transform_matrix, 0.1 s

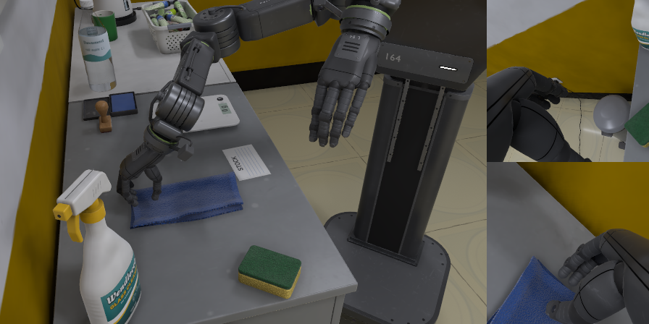R 630 -386 49, -4 4 -100, 70 -72 -6, 26, tips 13 20 105, 18 59 106, 3 59 105, -11 59 102, -23 61 92. L 589 -50 303, 0 0 -100, -100 0 0, 81, tips 13 10 103, 18 -89 104, 3 -90 105, -11 -90 102, -24 -88 86. Camera 1116 108 622, -70 -39 -59, -49 87 0
right matrix: 0.716 0.697 -0.035 0.630 0.698 -0.715 0.045 -0.386 0.006 -0.057 -0.998 0.049; gripper: 0.026; thumb: 0.013 0.020 0.105; index: 0.018 0.059 0.106; middle: 0.003 0.059 0.105; ring: -0.011 0.059 0.102; little: -0.023 0.061 0.092
left matrix: 0.000 -1.000 -0.002 0.589 -1.000 0.000 0.002 -0.050 -0.002 0.002 -1.000 0.303; gripper: 0.081; thumb: 0.013 0.010 0.103; index: 0.018 -0.089 0.104; middle: 0.003 -0.090 0.105; ring: -0.011 -0.090 0.102; little: -0.024 -0.088 0.086

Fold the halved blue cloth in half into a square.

right matrix: 0.722 0.690 -0.039 0.628 0.691 -0.722 0.034 -0.389 -0.005 -0.052 -0.999 0.024; thumb: 0.013 0.020 0.104; index: 0.018 0.058 0.106; middle: 0.003 0.058 0.105; ring: -0.011 0.060 0.102
left matrix: 0.000 -1.000 -0.001 0.589 -1.000 0.000 0.001 -0.050 -0.001 0.001 -1.000 0.303
